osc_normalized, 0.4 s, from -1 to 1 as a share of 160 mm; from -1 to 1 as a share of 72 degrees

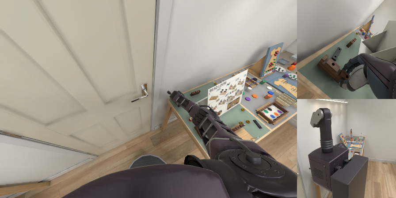R 535 -336 35, 0 0 -100, 33 -95 0, 19, tips 13 23 104, 20 55 106, 5 53 106, -8 34 56, -18 33 50. Base. Head -8 55. Camera 123 -13 749, 57 -8 -82, -14 -99 0

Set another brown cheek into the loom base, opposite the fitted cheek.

[0.000, 0.000, 0.000, 0.000, 0.000, 0.000, 0.97, 0.000, 0.004, -0.001, 0.000, -0.033, 0.001, 0.001, -0.005, -0.006, 0.000, 0.000, 0.000, 0.000, 0.000, 0.000, 0.000, 0.000, 0.000, 0.000, 0.000]
